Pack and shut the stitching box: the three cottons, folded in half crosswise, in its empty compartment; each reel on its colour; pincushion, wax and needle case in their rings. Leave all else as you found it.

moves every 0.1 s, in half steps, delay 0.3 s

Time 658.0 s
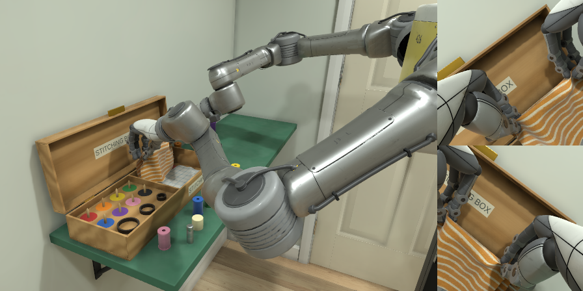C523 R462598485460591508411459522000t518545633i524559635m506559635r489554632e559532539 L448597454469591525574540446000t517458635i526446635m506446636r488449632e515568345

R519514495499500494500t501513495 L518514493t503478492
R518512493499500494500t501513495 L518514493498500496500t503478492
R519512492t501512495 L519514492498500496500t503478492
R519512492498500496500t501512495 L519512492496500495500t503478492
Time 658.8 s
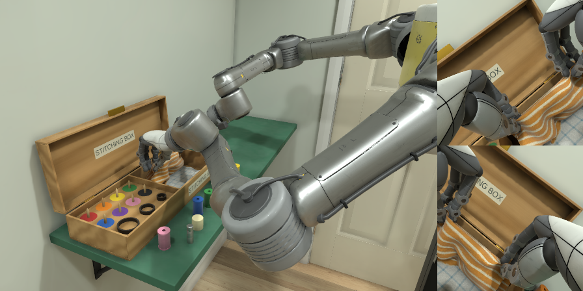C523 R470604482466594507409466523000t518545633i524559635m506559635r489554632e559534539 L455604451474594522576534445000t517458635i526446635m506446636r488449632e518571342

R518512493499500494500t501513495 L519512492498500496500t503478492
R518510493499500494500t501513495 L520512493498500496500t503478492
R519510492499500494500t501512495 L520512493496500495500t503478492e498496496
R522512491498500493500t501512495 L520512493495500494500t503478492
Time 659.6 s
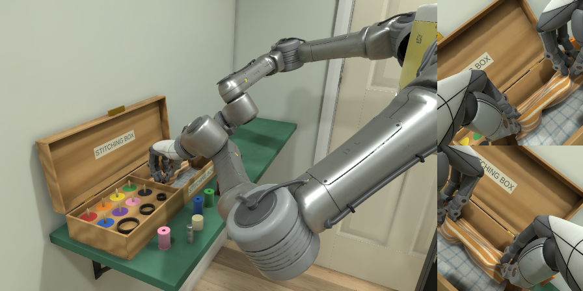C523 R477610479474596505407473524000t518545633i524559635m506559635r489554632e560537539 L463610448480597517578526443000t517458635i526446635m506446636r488449632e519571339

R511504496499500494500t501513495 L511504496497500498500t503478492
R508502496t501513495 L508502496t503478492
R506500499t501512495 L507500498498500499500t503478492
Rt501512495 Lt503478492
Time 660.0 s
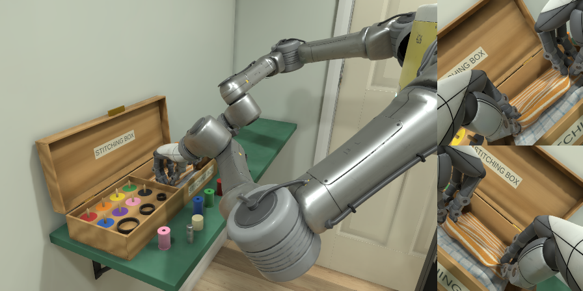C523 R481612477478598504405478524000t518545633i524559635m506559635r489554632e560537539 L466612446484598514579522443000t517458635i526446635m506446636r488449632e519571339

Rt501512495 Lt503478492
Rt501513495 Lt503478492
Rt501513495 Lt503478492
Rt501510496i499492497m500497499r500501500 Lt502481493i497509496m500504497r500499500
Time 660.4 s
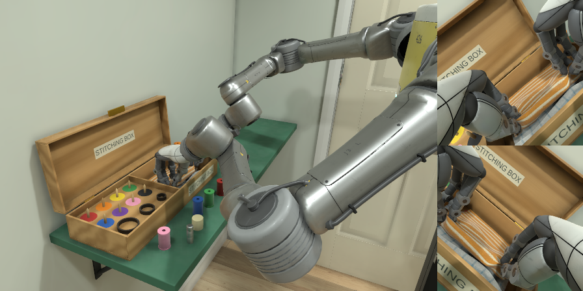C523 R481613477479598504405479524000t518545633i524559635m506559635r489554632e560537539 L467613446485598513579520443000t517458635i526446635m506446636r488449632e519571339

R503498500500500497500t500503499i500497499m500499500r500504500 L502498501498500499500t502487496i498505498m500502498r500498500
Rt499496501i500502500m500502500r500507500 Lt501496498i499497500m500497499r500494500
R500500500500500497500t499495501m500502500 L500498500500500497500t501497499i499495501m500499500r500497500
Rt499492501i500505500m500504500r500506500 L500498500500500497500t501497499i500493501m500496500r500495500
R500498500500500497500t499496501i500502500m500502500r500502500 L500498500497500498500t501496499i501492500m500498500r500499500
Rt499496500i500504500m500504500r500504500 Lt500499499i501489499m500496500r500496500
R502498501498500499500t500499500i500501500m500502500r500502500 L502498501498500499500t500500499i500495498m500500501r500499500
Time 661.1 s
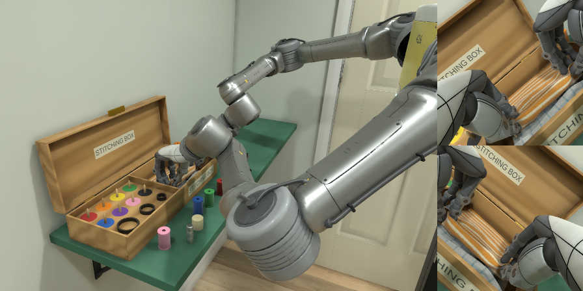C523 R481613477481598504405481524003t517541634i524561635m506561635r489561632e559537539 L467613446486598513580519442000t517459635i525445636m506444635r488444632e519571339

R503500500498500496500t500497500i500503500m500503500r500504500 L502500501500500497500t499503500i500500499m500498500r500497500
Lt499506500i499500500m500495500r500494500
R501496498500500497500 L503496500498500496500t499508500i500497500m500492499r500492500
R504494498499500494500 L507494498495500494500t499506500m500494500
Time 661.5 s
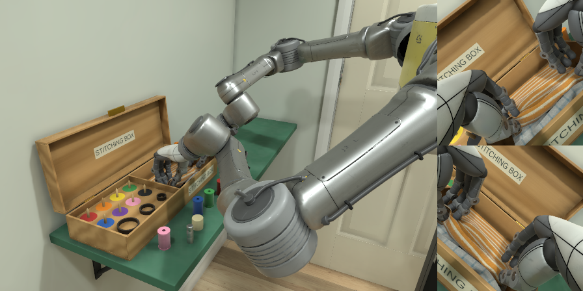C523 R481613477483598503404483524012t516537634i525564635m506565635r489565632e559536539 L467613446488599511580517442002t517457634i525436635m506441636r488441632e518570340

R507490498497500490500 L508490496493500492500
R511488496495500486500 L510486497492500491500
R514484495497500485500 L511482496491500488500
R514480495497500488500 L514480495491500488500
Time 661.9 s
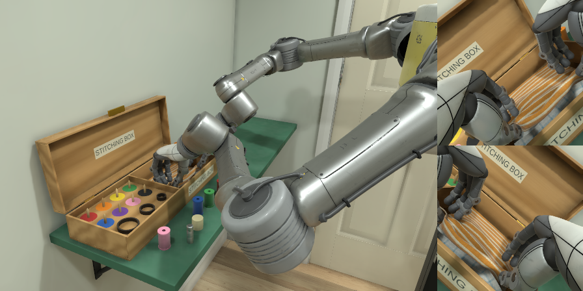C523 R482613477487599502404487524015t516535634i525566635m506566635r489568632e559535539 L468613446492599509580512442015t516465634i525434635m506434635r488433632e516568340

R512476494497500488500 L514478495493500490500
R514478495497500488500 L515478497494502491500
R511478496 L511476496495502494500e484472505
R507476498498500496500 L505476496495500496500
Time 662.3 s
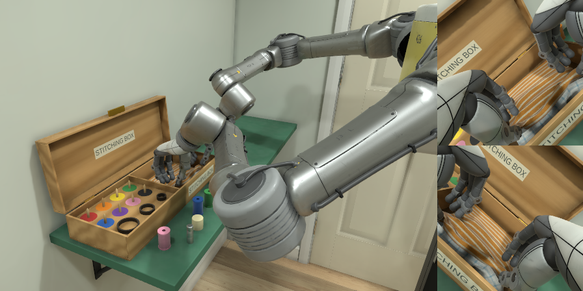C523 R484609476497600499403497525015t516535634i525566635m506566635r489568632e558531539 L470609445499600503581502441016t516466634i525434635m506433635r488433632e513563341

R502476501500500500500 L501474498
R499476504500500503500 L497476500502500501500
R496476505502500504500 L494474501504500505500
R496474505502500504500 L493474502504500505500
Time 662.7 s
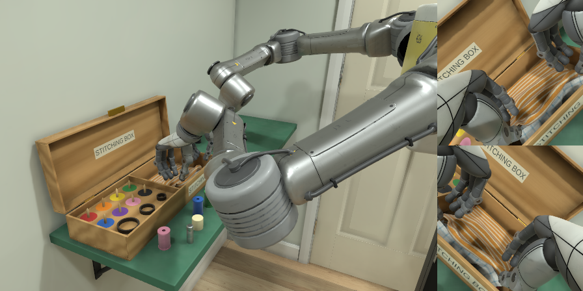C523 R486605475502600498403502525015t516535634i525566635m506566635r489568632e558528539 L472605444503600500581497441016t516466634i525434635m506433635r488433632e511559342

R496474505501500506500 L493476502504500505500
R496476505501500506500 L496476502
R496476505501500506500 L496474502502500504500
R496476505501500506500 L494474501504500505500
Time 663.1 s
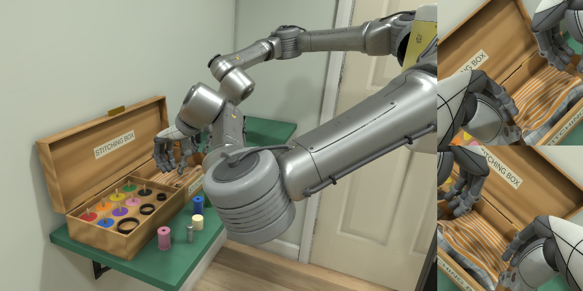C523 R485600476499600499403499525015t516535634i525566635m506566635r489568632e558525540 L470600444501600502581501441016t516466634i525434635m506433635r488433632e510557341

R496478505502500504500 L494478501
R498480503502500504500 L496482502503500502500
R499484502 L497486500
R499490502 L500490500500500503500
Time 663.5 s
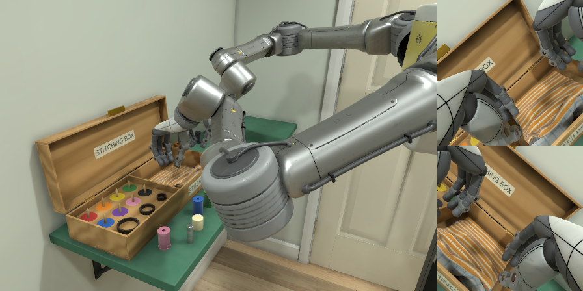C523 R483595477494600500403495525015t516535634i525566635m506566635r489568632e559523541 L468595444497600504581505441016t516466634i525434635m506433635r488433632e509556340

R500494500 L500494500
hold
hold
R500504500500498500500i500501500r500499500 L500504503500502500500t500499500r500501500
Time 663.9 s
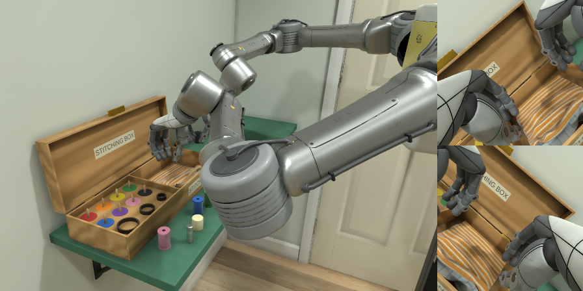C523 R482593478493600500403493525015t516535634i525566635m506566635r489568632e559521542 L467592445496600505581506441016t516466634i525434635m506433635r488433632e509555340

R497510500500496500500t500503499i501500500r500498500 L498510506t500497500m500501500r500502500
R493518500498494499500t501507499i500497500m500499500r500498500 L497516510500504497500t501493498i499502499m500502499
R487524500500492497500t500502500i500498500m500498500r500497500 L493522515498508496500t500498500i500502500m500503500r500503500
R486528499498490496500t499498500i500501500m500501500r500497500 L491528518498510496500t500499501i500503501m500503501
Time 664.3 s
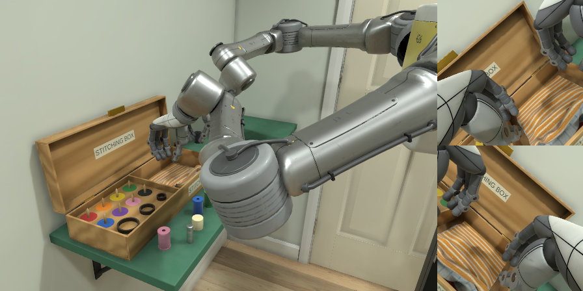C523 R482593477493600500403493524015t516535634i525567635m506566635r489567632e559522541 L467593445496600505580506440015t516465634i525434635m506433635r488433632e509555341

R483532499498490496500t500502500i500498500m500499500r500496500 L491530521500510497500t500499501m500504501r500504500
R483534499498490496500t500499500i500499500r500498500 L491532521497510498500t500499500i500502500m500501500
R484534501498490496500t500502501i500496501m500496501r500497500 L490532520497510498500t500495499i500503499m500502499r500506500
R484534501500490497500t500502501i500496501m500496501r500494500 L490534520500510497500t500499500i500502500m500502500r500502500
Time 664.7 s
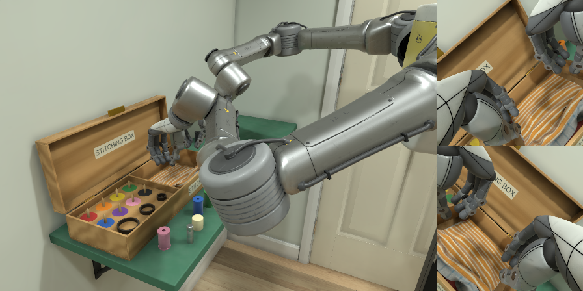C523 R479599477496600499402496518012t516537634i525566635m506566635r489563632e558525540 L465599448499600504577503436009t517462634i525436636m506437636r488436632e509556345

R487536500498492499500t501503500i500495500m500495500 L491534518500508497500t500497500i500504500m500505500r500504500
R494538498t501505500i500493499m500494499 L496536512498506499500t500497500i500504500m500505500r500503500e500508520
R501538498500498500500t501505500m500494499 L500538503t501496500i500505500m500505500e503512512
R504532498m500496500r500499500 L503534500t500499500i500502500m500501500e507516508
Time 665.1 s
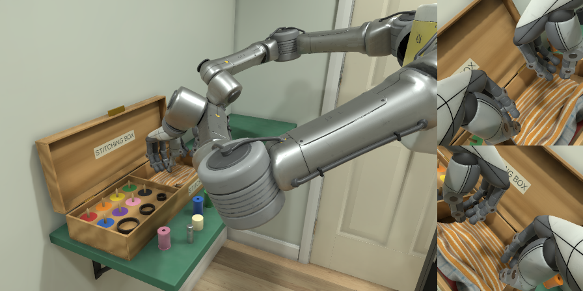C523 R475607477499600498401500510005t517540635i525561636m506562636r489558632e557529538 L463607453502600502572500430003t517459634i525439635m506440636r488441632e508558350

R503524500t500503499i499498499m501500500 L504528498t500496499i499503499m500502499
R503518500t501507497i499495498m500499499 L503520500t501491497i499505498m500503498
R504512498t501511496i498493498m500497499 L503512500t501489496i499506497m500504498
R507506498t500504499i499497499m500499500 L507506498500500500500t501490497i499506498r500505500
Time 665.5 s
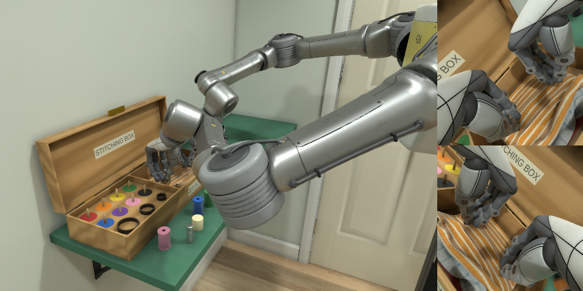C523 R475615477500600498400500509000t517544635i525556636m506555635r489556632e556534536 L462614454502600501570499429000t517456634i525443636m506444636r488444632e509561351

R508502496498500499500t500505499i499495499r500496500 L509502494498500499500t501491497
R508500496500500497500t501509497i499493498m500498499 L511500496497500498500t501491497
R508500496500500497500t501511496i499492497 L511500496t501491497
R510500497500500497500t501511496 L511498496500500497500t501491497
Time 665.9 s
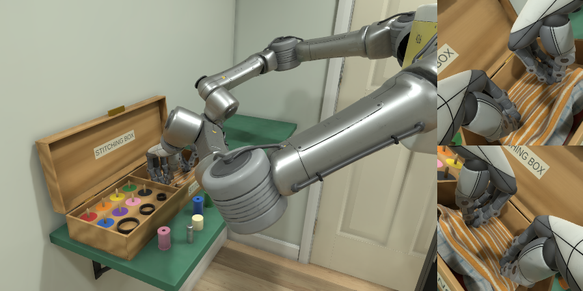C523 R475617477500600498400500509000t518545634i525555636m507555635r489555632e557535536 L463617454503600501570499429000t518453634i525444635m507446635r488447632e510562351

R511498496500500497500t501511496 L511498496498500496500t501491497
R509496494501500496500t501510496 L511496496497500498500t501491497
R509496494501500496500t501510496 L511496496497500498500t501491497
R511498496500500497500t501510496 L511496496497500498500t501491496
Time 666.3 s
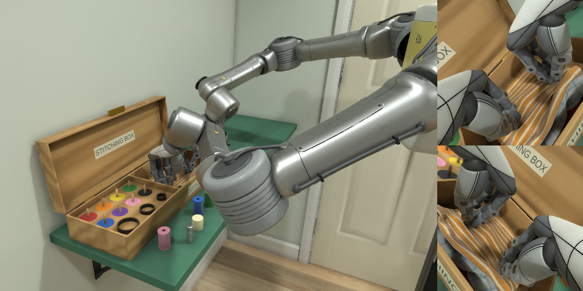C523 R477618476502600497400502509000t518546634i526555636m507555635r489551632e557535536 L465617453505600500570497429000t518453634i525444635m507446635r488449632e510561350

R510498497500500497500t501510496 L512496497497500498500t501491496
R510496497498500496500t501510497 L512494497t501491497
R508494496498500496500t501510497 L511494496497500498500t501491497
R511494496501500496500t501510496 L511494496t501491497
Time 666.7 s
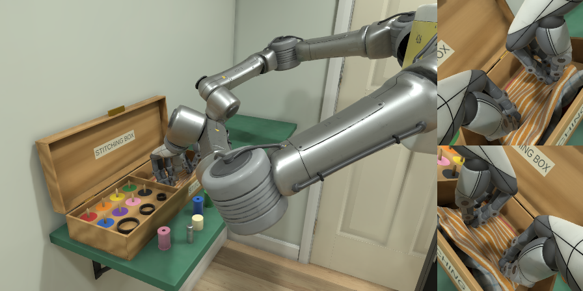C523 R478618475505600497401505509000t518546634i526555636m507555635r489551632e556534536 L467617452506600498570494429000t518453634i525444635m507446635r488449632e510561350

R510496497t501510496 L510494497497500498500t501491497
R507498498t501510496 L507496498t501491497
R503498500498500499500t501510496 Lt501491497
R503498500t501510497 Lt501491497
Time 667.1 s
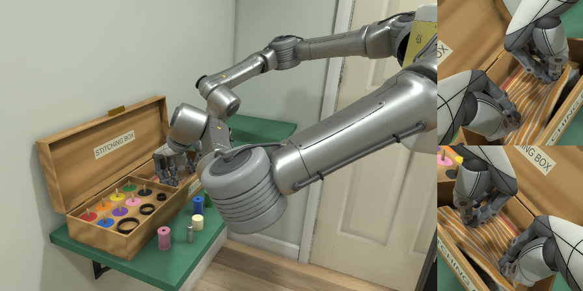C523 R480617474508600497401508509000t518546634i526555636m507555635r489551632e556534536 L469616451508600496570492429000t518453634i525444635m507446635r488449632e509560350

Rt501510497 Lt501491497
Rt501510496 Lt501491496
R502492501t501510496 L500492500502500501500t501491496
R500486500502500501500t501510496 L500486500t501491497
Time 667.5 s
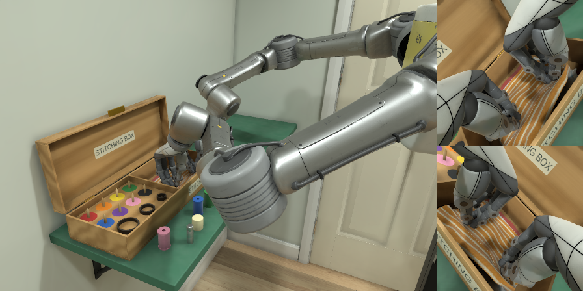C523 R480617474508600497401509509000t518546634i526555636m507555635r489551632e556534536 L469616451508600495570491429000t518453634i525444635m507446635r488449632e509560350

R500478500500500503500t501510496 L500478500502500501500t501491497
R499472502500500503500t501510496 L500472500503500502500t500494498i499505498m500502499
R498464503501502506500t501510497 L500466500503500502500t501492497i498506498m499503499
R500460503501504506500t501510497 L501462498504498505500t501491497
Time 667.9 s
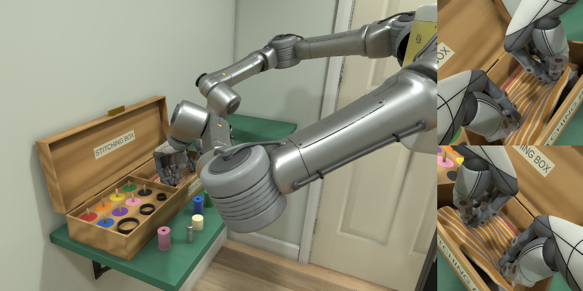C523 R480614474508600497401508509000t518546634i526555636m507555635r489551632e556532536 L469614451508600496570492429000t518453634i525444635m507446635r488449632e509559349

R504460505501508506500t500506498i498496499m500500499r500503500 L504460495505494506500t500495498i499503498m500500499r500497500
R508460506504510505500t500501499i499499499m500501500r500505500 L507462490504492508500t500499500i500501499m500498500r500495500
R511460508504514505500t499494500i500505499m500506500r500508500 L507462488504492508500t499506501i500495500m500493501r500490500
R511460508504516505500t500498500i500504500m500502501r500504500 L505462486506492509500t499504501i500498500m500496501r500494500
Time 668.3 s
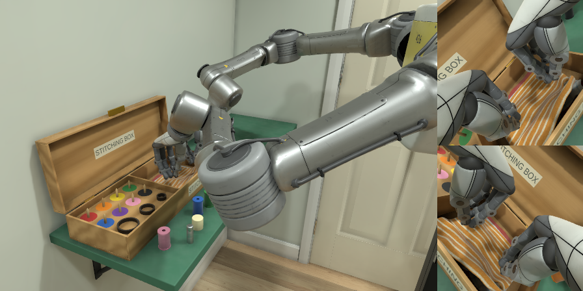C523 R480607475504600497401504512000t518546634i526556636m507555635r489552632e557528538 L469606451504600499572496431000t518454634i524444635m506446635r488448632e508557347

R511462508504516508500t499496501i500505500m500504501r500505500 L507462488506492509500t499506500i500496500m500495500r500494500e501494486
R512462507504516508500m500503500 L507464488506490509500t500502500i500499500m500499500r500498500e500492487
R510466507504514505500t499494500i500505500m500506500r500506500 L507468490504492508500t499504500i500496500m500496500r500496500e502496491
R508474506503512502500t500499500i500501500m500501500r500501500 L506474492504494505500t500502500i500498500m500498500r500498500e502500494
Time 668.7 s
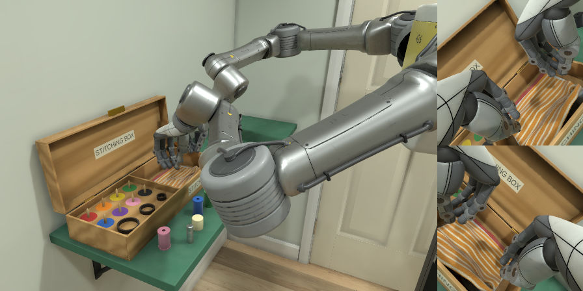C523 R481599477499600499403499523001t517542634i525560636m507559635r489559631e557523540 L469598448498600503576504435002t517459635i525440635m506440635r488440631e509557343

R506482505503510502500t499497500i500503500m500503500r500503500 L505482494502496504500t499504500i500496500m500495500r500496500
R506488502t499495500i500505500m500505500r500506500 L502488497500498503500t499507500i500493500m500493500r500493500
Rt499493500i500506500m500507500r500507500 L503494500502498501500i500494500r500494500
R503496500 L503496500
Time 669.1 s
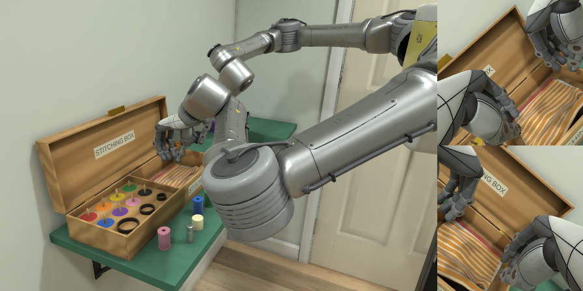C523 R483593479495600502405495532008t517538635i525563635m507563635r489563631e557520540 L470593446493600506579509439010t516462634i525436635m506436635r488436631e510556340

hold
hold
R502498504499506502500i500501500 L504498498
R503500510498510503500t500499500m500501500r500501500 L510500497499498502500t500501500i500499500m500499500r500499500
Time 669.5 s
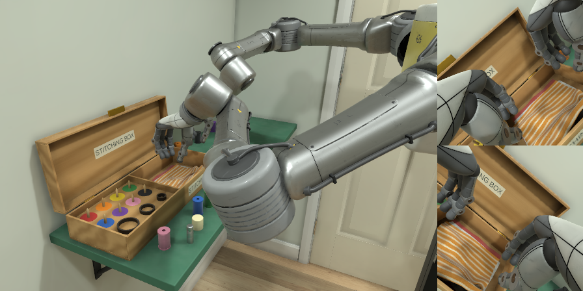C523 R483592479495600502405495532021t515532635i525569635m507570635r489570631e557520540 L470592446492599507579510440021t515468634i525431635m506430635r488430631e510556340

R502500517496516505500i500502500 L514502495500496503500
R503500522495520504500r500501500 L516502495t500501500i500499500
R502500527494524505500t500498500i500502500m500501500r500502500 L520502493502496501500t500501500i500499500m500499500r500499500
R503500530495528506500r500501500 L522502491502494501500t500502500i500499500
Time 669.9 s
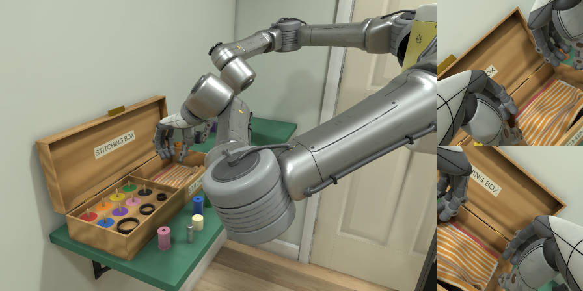C523 R483593481493600501408493539023t515531634i525570635m507570635r489571631e558521541 L471593446491599507580511441023t515469634i525430635m506430635r488429632e510557340

R503500530495530506500t500498500i500502500m500502500r500502500 L523502493500494503500i500498500m500498500r500498500
R500500530495530506500i500501500r500501500 L522502491502494504500
R501500531494530508500t500498500i500502500m500502500r500502500 L523504493t500501500m500498500r500498500
R503500530492530507500t500499500i500501500 L522504491500496503500t500501500i500499500
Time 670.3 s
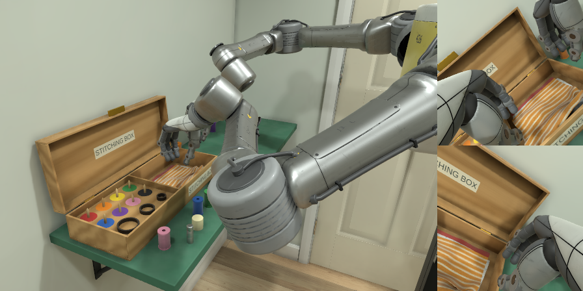C523 R483593487489599498418492557026t515529634i525572635m507572635r489572632e559522542 L475593444490599507582513444026t515471634i525428635m506428635r488428632e512560338

R503500530494530505500t500498500i500502500m500502500r500502500 L523504493500494503500t500502500i500498500m500499500r500499500
R501500531495530506500i500501500 L524504491500494503500m500499500
R501500531495530506500t500497500i500502500m500502500r500502500 L524504491502494501500t500502500i500498500m500498500r500498500
R503500530495530506500t500499500i500501500r500501500 L522504491503494502500i500499500
